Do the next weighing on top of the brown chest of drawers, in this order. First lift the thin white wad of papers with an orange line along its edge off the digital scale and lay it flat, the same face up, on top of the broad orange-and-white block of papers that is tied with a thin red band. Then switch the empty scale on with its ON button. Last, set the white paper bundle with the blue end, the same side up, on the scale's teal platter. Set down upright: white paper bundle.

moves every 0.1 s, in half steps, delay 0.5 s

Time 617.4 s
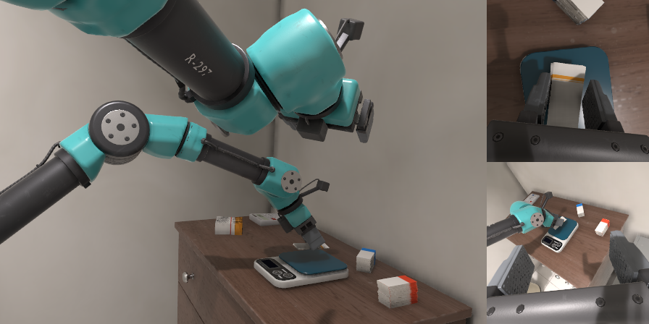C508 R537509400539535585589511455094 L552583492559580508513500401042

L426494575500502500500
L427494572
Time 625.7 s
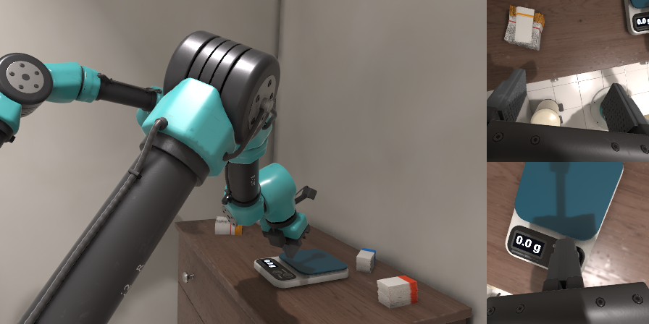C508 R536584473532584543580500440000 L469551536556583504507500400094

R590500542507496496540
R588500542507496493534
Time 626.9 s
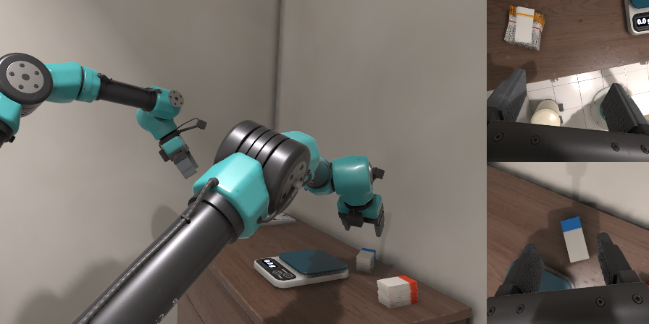C508 R585576495535576555584500446068 L469551536556583504507500400094

R512538519500498500500
R515554524500496500500
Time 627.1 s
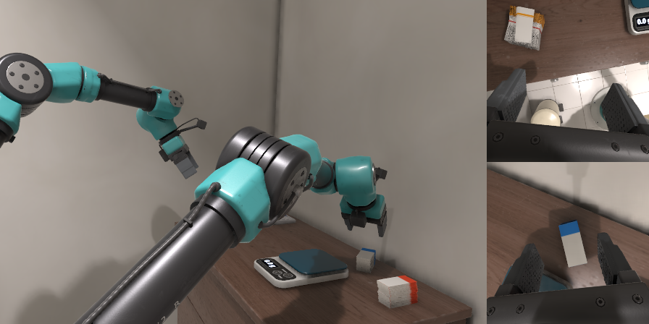C508 R586576495535575555584500446068 L469551536556583504507500400094

R514556522
R509558514500498500500
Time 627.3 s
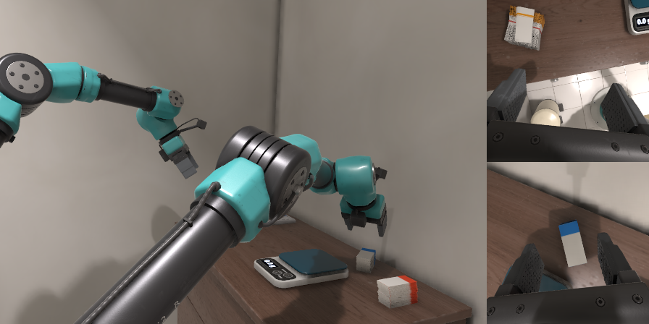C508 R586576495535575555584500446068 L469551536556583504507500400094

R503554505
R502550499
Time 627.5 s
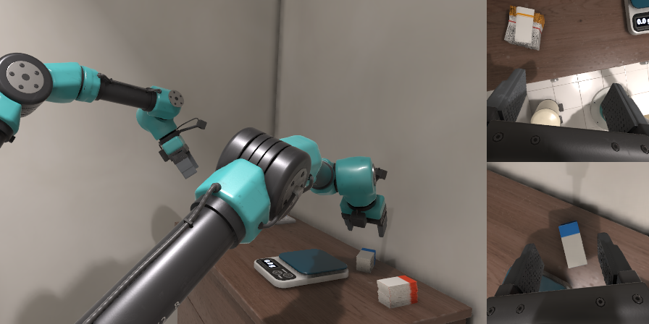C508 R586579497535575555584500446068 L469551536556583504507500400094

R500536500
R500520500
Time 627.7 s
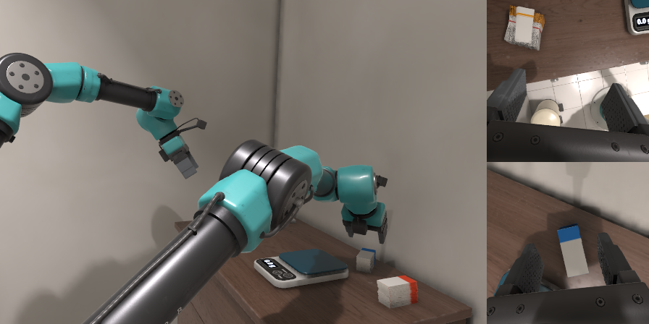C508 R588583499535575556585500447068 L469551536556583504507500400094

hold
hold
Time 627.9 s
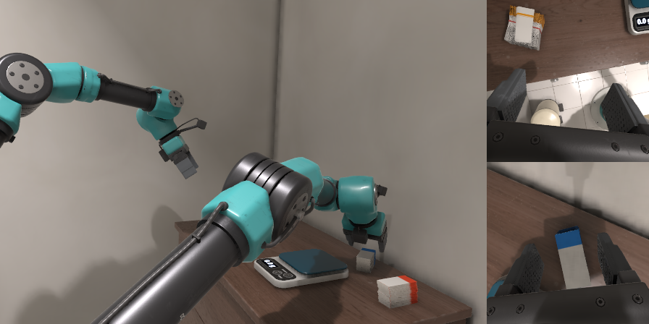C508 R589591500534575556585500448068 L469551536556583504507500400094

R500500500500500500460
R500500500500500500460
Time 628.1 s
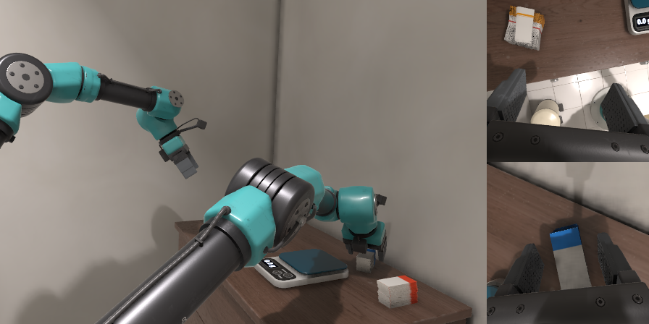C508 R589596500534575556585500448068 L469551536556583504507500400094

R500500500500500500460
R500500500500500500463
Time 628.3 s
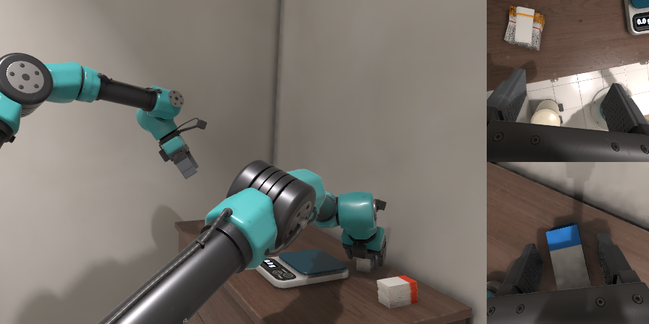C508 R589598500534575556585500448068 L469551536556583504507500400094

hold
hold
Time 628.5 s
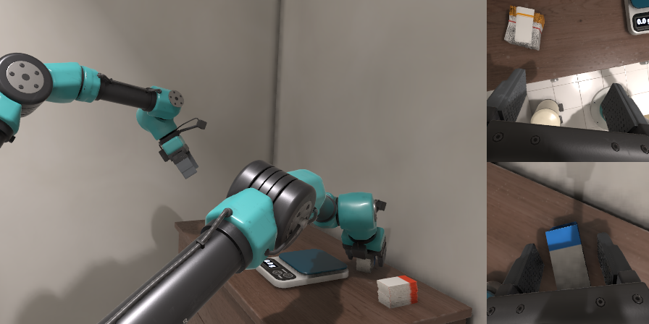C508 R589598500534575556585500448067 L469551536556583504507500400094

hold
hold
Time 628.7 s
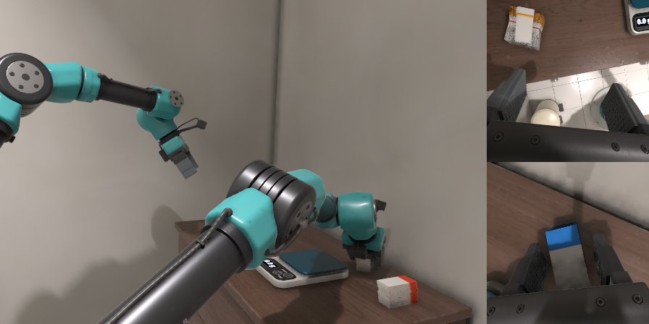C508 R589598500534575556585500448053 L469551536556583504507500400094

hold
hold
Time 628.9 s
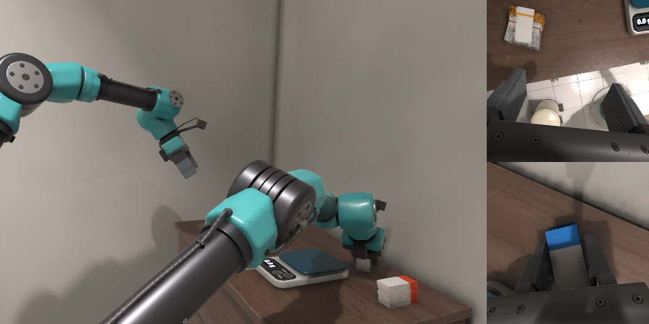C508 R589598500534575556585500448035 L469551536556583504507500400094

R500474500
R497444499
R489416497
R478410495500502500500
R458422489499514498500
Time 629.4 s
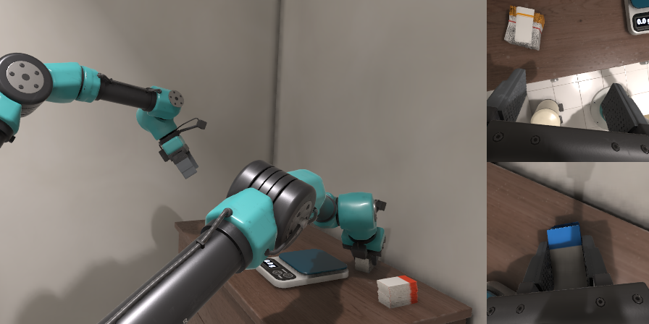C508 R589598500534575556585500448035 L469551536556583504507500400094

R436448484499526498500
R421474479500530500500
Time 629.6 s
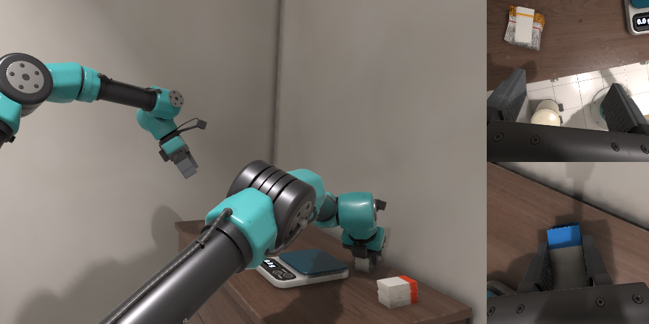C508 R589594500534575556585500448035 L469551536556583504507500400094

R417496477500530500500
R415510478500528500500
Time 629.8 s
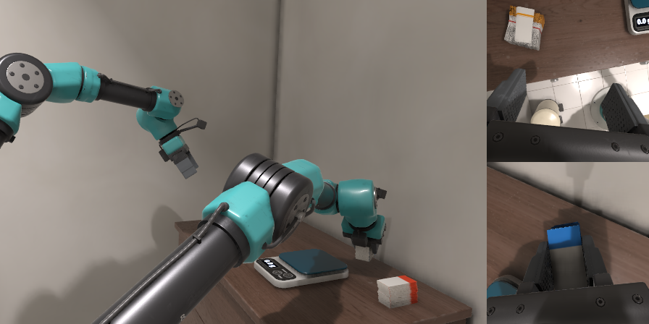C508 R587585500534575556585500448035 L469551536556583504507500400094

R415520478501520502500
R422530481499512503500
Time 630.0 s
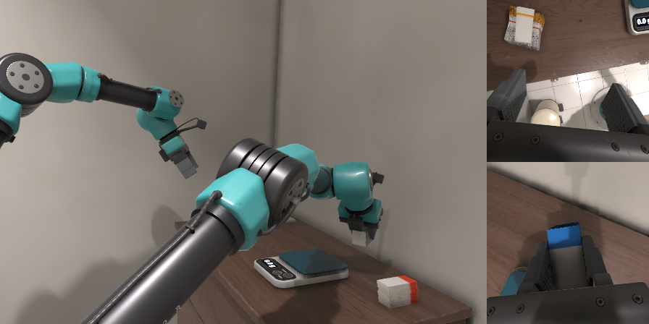C508 R584579499537575554583500444035 L469551536556583504507500400094

R441532485
R464526492
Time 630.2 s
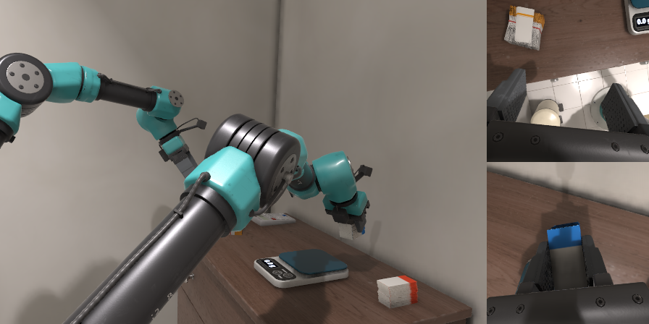C508 R573575496544575549574500433035 L469551536556583504507500400094

R483512496500500500500
R494504499
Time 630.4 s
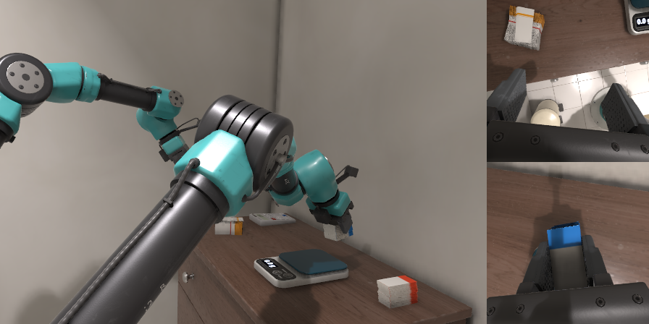C508 R566576494548575545569499427035 L469551536556583504507500400094

hold
hold
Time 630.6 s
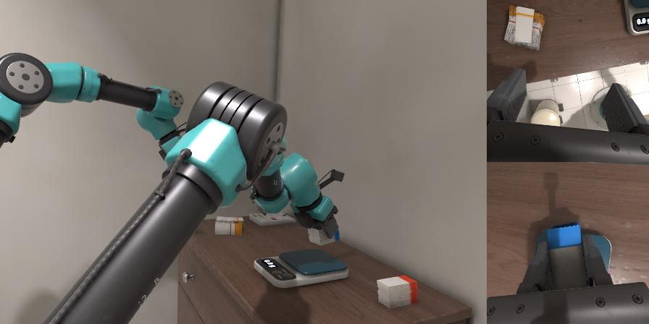C508 R555580492550575543565500424035 L469551536556583504507500400094

R503514501
R503528501
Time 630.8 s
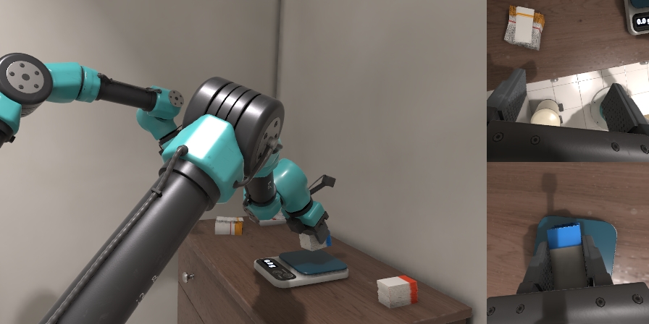C508 R553582491550576542565500424035 L469551536556583504507500400094

R501532502
R500526500
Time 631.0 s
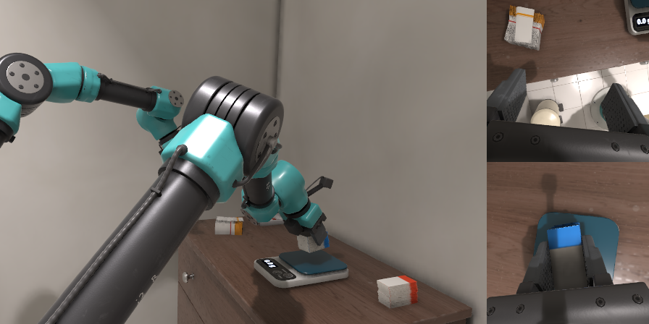C508 R552582491550575542565500424035 L469551536556583504507500400094

R500520500
R500514500
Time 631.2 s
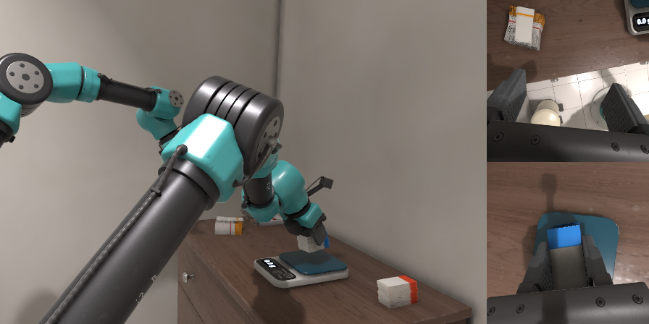C508 R552583491550575543565500424035 L469551536556583504507500400094

hold
hold
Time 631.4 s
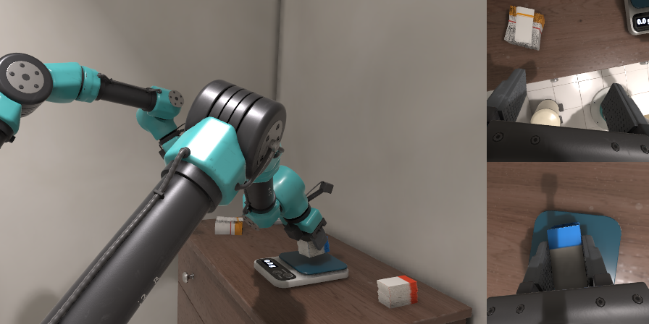C508 R552587491550576542565500424035 L469551536556583504507500400094

R502502499500500500525
hold
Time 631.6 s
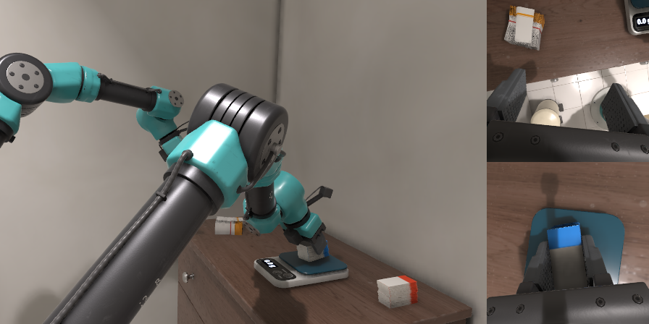C508 R552589491550575542565500424035 L469551536556583504507500400094

R500500500
hold
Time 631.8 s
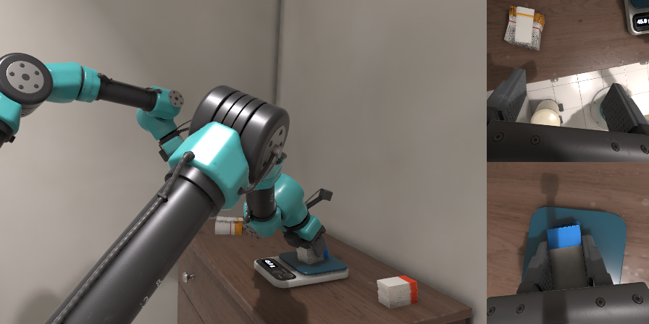C508 R552590491550575543565500424035 L469551536556583504507500400094

hold
hold
